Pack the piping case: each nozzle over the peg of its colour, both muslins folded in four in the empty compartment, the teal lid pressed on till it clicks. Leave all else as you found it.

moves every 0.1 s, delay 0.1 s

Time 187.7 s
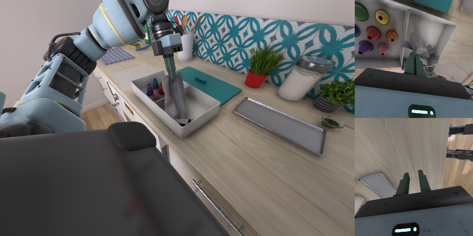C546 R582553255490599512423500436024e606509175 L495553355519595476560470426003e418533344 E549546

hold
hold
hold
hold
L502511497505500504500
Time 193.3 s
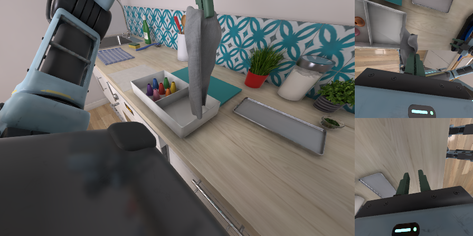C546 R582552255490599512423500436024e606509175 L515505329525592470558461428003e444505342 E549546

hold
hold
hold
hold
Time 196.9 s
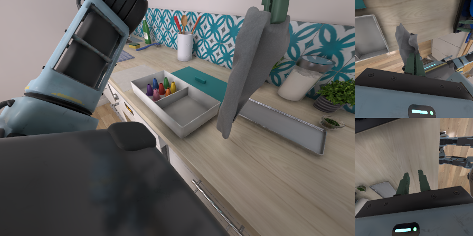C546 R593546235490599513423500436024e606512155 L539505305511592463527461412003e471499335 E549546

L533505463500513500500e539496477
L532505465500512500500e537497475
L530505467500511499500e534498475
L525506471500509499500
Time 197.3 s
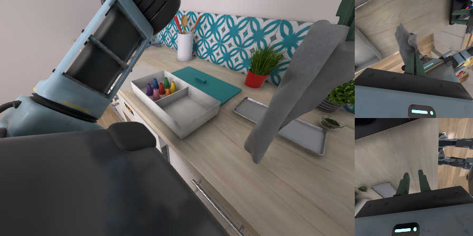C546 R594545233490599512423500436024e605512153 L553507288503592461509461408003e488497325 E549546

L521509476500508500500
L517513481
R500500500 L514516484
L511515488500500499500
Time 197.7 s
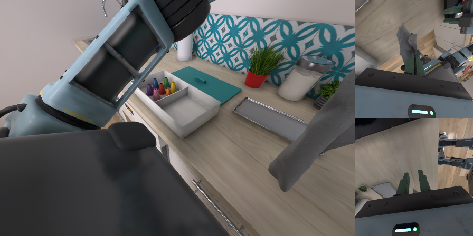C546 R594545233490599512423500436024e605512153 L563511277499592461498461408003e499499317 E549546

L508512491
L504507495
hold
L500500500
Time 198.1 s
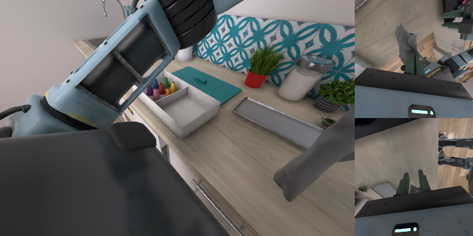C546 R594545233490599512423500436024e605512153 L567516273499592461498461408003e502501316 E549546

hold
hold
hold
hold
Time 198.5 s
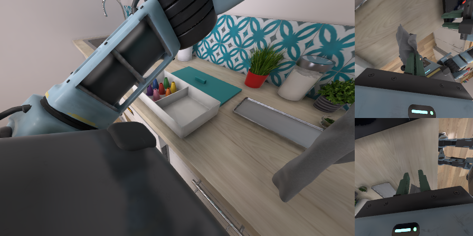C546 R594545233490599512423500436024e605512153 L567517273499592461498461408003e502501316 E549546

L500501500
L500508501
L498516502e496505509
L492518509500499500500
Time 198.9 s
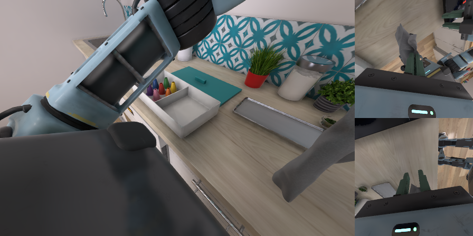C546 R594545233490599512423500436024e605512153 L567518273500592461498461408003e502502317 E549546

L485516517500498500500
L479512524500496500500
L477509527500496500500
L476509527500496501500e473507523
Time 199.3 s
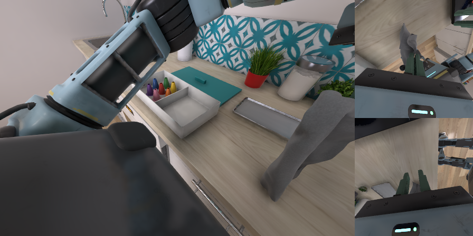C546 R594545233490599512423500436024e605512153 L561525280501592461501461408003e494506326 E549546

L475511527500496501500e470507522
L475513527500493500500e467508522
L475516527501490501500
L474518527502488501500
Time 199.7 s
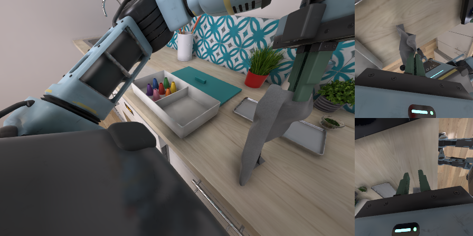C546 R594545233490599512423500436024e605512153 L550530292504592461509461408003e481509336 E549546

L475520527502487501500
L475522526502486501500
L475524525503486501500
L476526524503485501500e463510509
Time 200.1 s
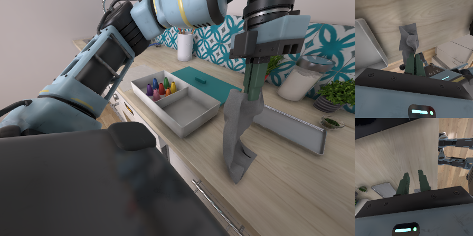C546 R594545233490599512423500436024e605512153 L539539303510593465527464411003e465515344 E549546

L477528522502484501500
L479528520502484501500
L482527518502485502500
L486522514502488502500
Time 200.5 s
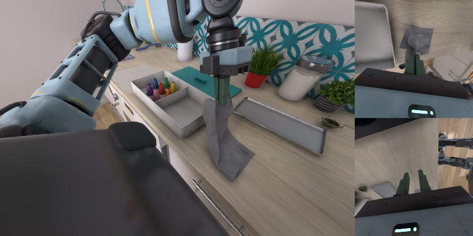C546 R594545233490599512423500436024e605512153 L529551313517595472548468419003e449521348 E549546

L490516510502491501500
L494508505501495500500
hold
L500500501
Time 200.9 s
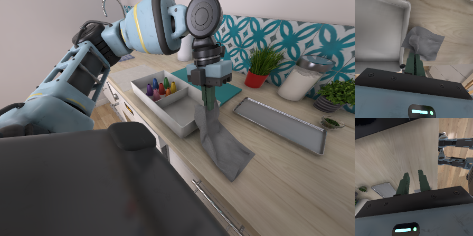C546 R594545233490599512423500436024e605512153 L524558318519595477560470426003e441524348 E549546

L501500500
hold
hold
hold
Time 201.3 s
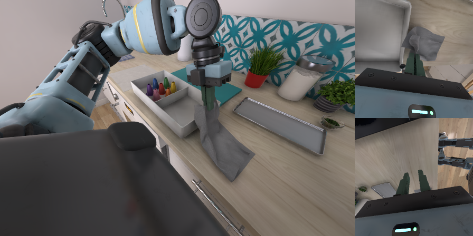C546 R594545233490599512423500436024e605512153 L525558318519595477560470426003e441524348 E549546

L496499507
L492498514
L488498519
L485498522
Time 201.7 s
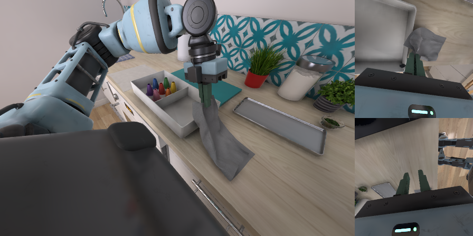C546 R594545233490599512423500436024e605512153 L522557322519595477560470426003e439525348 E549546

L485498524e484502498
L485497525e483499497
L484498525e484501497
L484499524
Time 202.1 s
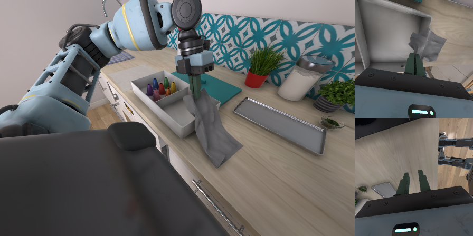C546 R594545233490599512423500436024e605512153 L515556334519595477560470426003e430526347 E549546

L483500523
L483500523
L482501523
L482502522
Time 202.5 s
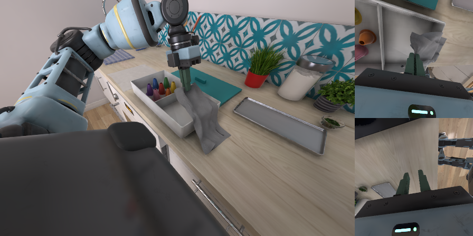C546 R594545233490599512423500436024e605512153 L508556343519595477560470426003e426528346 E549546

L482502522
L483502521
L485501519
L489501515
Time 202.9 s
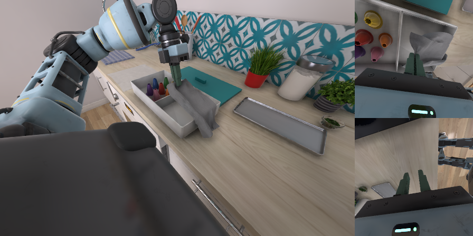C546 R594545233490599512423500436024e605512153 L500557352519595477560470426003e420530345 E549546

L493501508
hold
hold
hold
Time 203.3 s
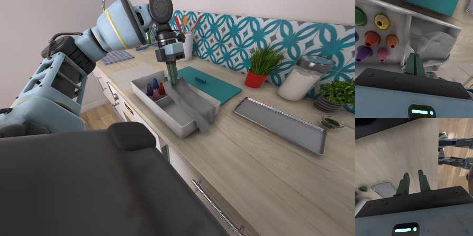C546 R594545233490599512423500436024e605512153 L498557356519595477560470426003e419531345 E549546

hold
hold
hold
hold
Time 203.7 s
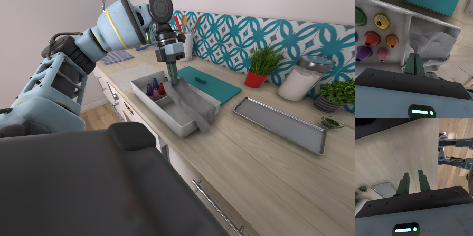C546 R594545233490599512423500436024e605512153 L498557355519595477560470425003e419531345 E549546

hold
hold
hold
L500500501
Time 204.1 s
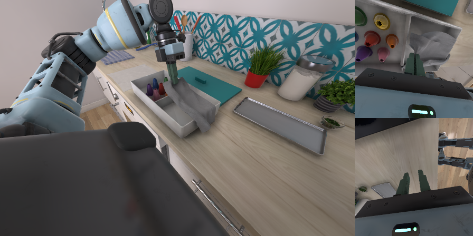C546 R594545233490599512423500436024e605512153 L498557355519595477560470425003e419531345 E549546

L496502505
L492503509
L489504511
L488504512
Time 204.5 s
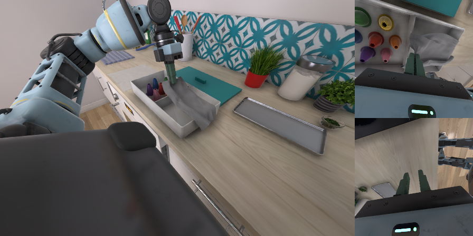C546 R594545233490599512423500436024e605512153 L495558358519595477560470425003e418532344 E549546

L488504512
L489504512
L490504512
L490504511
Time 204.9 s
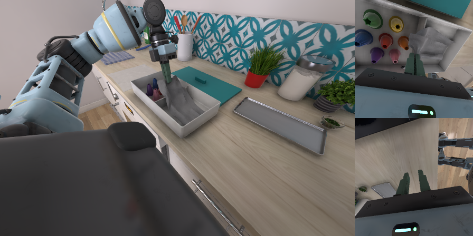C546 R594545233490599512423500436024e605512153 L490560363519595477560470426003e415533343 E549546

L494502507
hold
hold
L500500499
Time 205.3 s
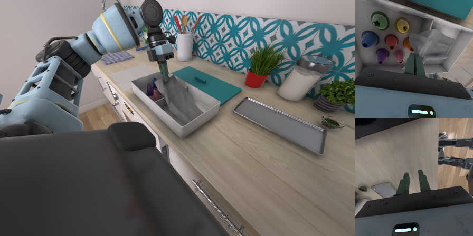C546 R594545233490599512423500436024e605512153 L488561366519595477560470426003e414533343 E549546

hold
hold
hold
L498496506
L497492510e504494501
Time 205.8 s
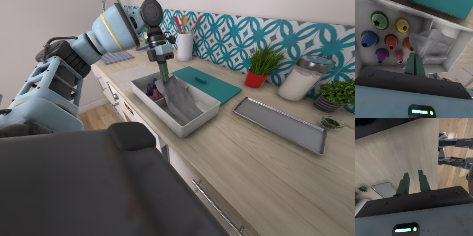C546 R594545233490599512423500436024e605512153 L488561366519596477560470425003e414534343 E549546

L502488502
L508486490
L512488482
L514491478
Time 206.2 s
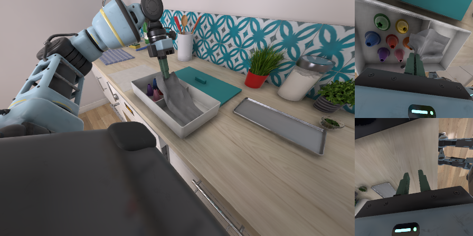C546 R594545233490599512423500436024e605512153 L490556365519596477560470426003e417531344 E549546

L513495479
L511497483
L506499491
hold
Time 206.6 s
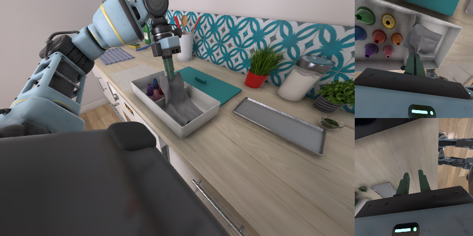C546 R594545233490599512423500436024e605512153 L495554357519596477560470425003e418531344 E549546

hold
hold
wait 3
L501500499 B500501500
L502500498 B500503500
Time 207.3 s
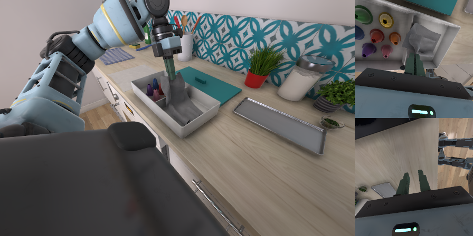C546 R594545233490599512423500436024e605512153 L495554357519595477560470426003e418531344 E549546

L503500497 B500504500
L503501497 B500505500
L504500495 B500506500
L504500494 B500507500
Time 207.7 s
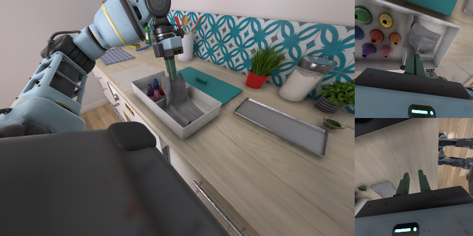C546 R594545233490599512423500436024e605512153 L496554355519595477560470426003e419531345 E549546

L505500494 B500508500
L506500493 B500509500
L507500493 B500510500
L507500492 B500510500
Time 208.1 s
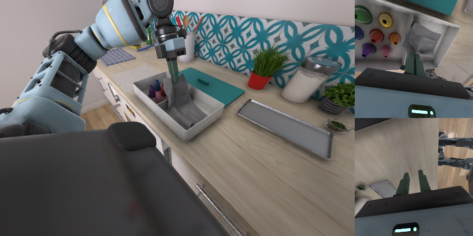C546 R594545233490599512423500436024e605512153 L499554353519596477560470425003e420530345 E549546

L507500491e503494500 B500511500
L508500490e503494500 B500513500
L509499490e504497501 B500514500
L509500490e506500502 B500514500
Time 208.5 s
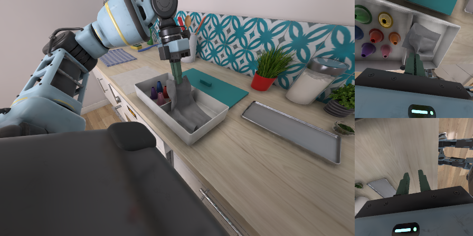C546 R594545233490599512423500436024e605512153 L502553349519596477560470425003e421528345 E549546

L510500489e507499502 B500514500
L510500488 B500515500
L510500487 B500516499
L510501488 B500516499
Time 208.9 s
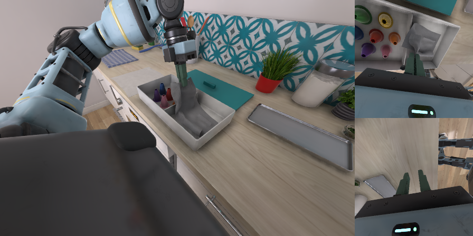C546 R594545233490599512423500436024e605512154 L507553343519596477560470425003e425528347 E549546

L511500488 B500516500
L511500487 B500517500
L511500487 B500517500
L511500487 B500517500
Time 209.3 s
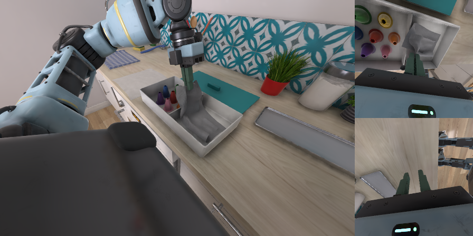C546 R594545233490599512423500436024e605512153 L511554338519596477560470425003e428527347 E549546

L511500487 B500517500
L511500487 B500517500
L511500487 B500516500
L510500487e511492500 B500516500
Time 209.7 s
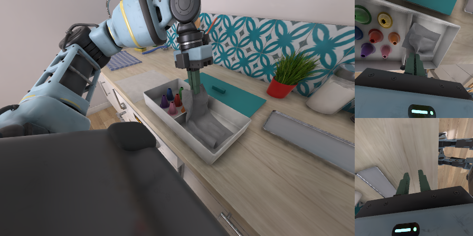C546 R594545233490599512423500436024e605512154 L516554332519595477560470426003e433526348 E549546

L511500488e509493500 B500516500
L510499488 B500516500
L509500489 B500515500
L510500489 B500514500
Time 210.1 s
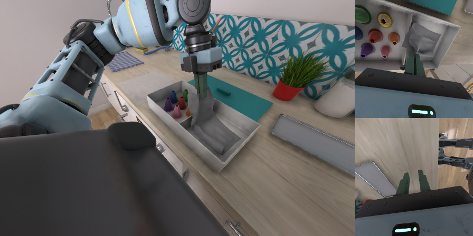C546 R594545233490599512423500436024e605512153 L520554327519595477560470426003e437524348 E549546

L510500489 B500514500
L509500490 B500513500
L507500491 B500512500
L507500491 B500511500
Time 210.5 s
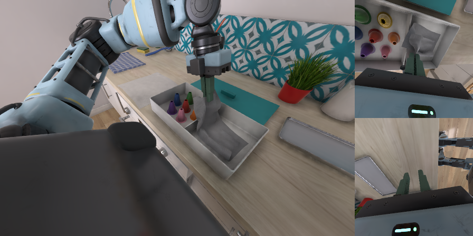C546 R594545233490599512423500436024e605512153 L525553322519595477560470425003e441523348 E549546

L507500492 B500511500
L506500493 B500510500
L505500494 B500508500
L505500494 B500507500
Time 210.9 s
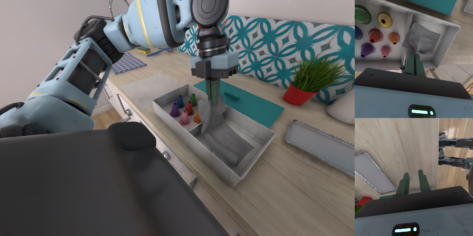C546 R594545233490599512423500436024e605512153 L528553318519595477560470425003e445522348 E549546

L505500494 B500506500
L504500496 B500506499
L502500497 B500504500
L502500498 B500503500
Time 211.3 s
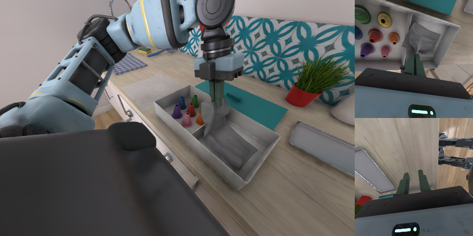C546 R594545233490599512423500436024e605512153 L529553316519595477560470425003e447521348 E549546

hold
hold
hold
hold
hold
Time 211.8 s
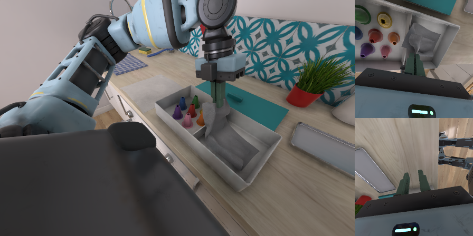C546 R594545233490599512423500436024e605512153 L530553316519595477560470425003e448521348 E549546

R492502510500492499526
R483504521500483498500
R475506532499475497500
R471508538499470497500e501493547
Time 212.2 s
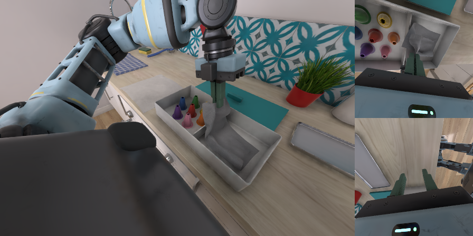C546 R589546239490599510435501424050e606511159 L530553316519595477560470425003e448521348 E549546

R468509541500467497500e497492551
R467509541500466497500
R467508541500466496500
R467508542500466496500
